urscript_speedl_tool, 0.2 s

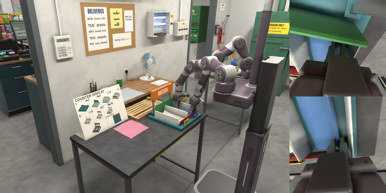R 390 785 1604, -21 97 10, 64 6 77, 17. L 282 790 1696, -5 100 -4, 65 6 76, 17. Base. Camera 832, 0 37 93, 100 1 0

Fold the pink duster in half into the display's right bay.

speedl(in_tool([0.003, -0.003, -0.001, 0.00, 0.00, 0.00]), a=5) # right
rq_move(209) # right
speedl(in_tool([0.000, 0.000, 0.000, 0.00, 0.00, 0.00]), a=5) # left
rq_move(208) # left
set_base([0.000, 0.000, 0.00])
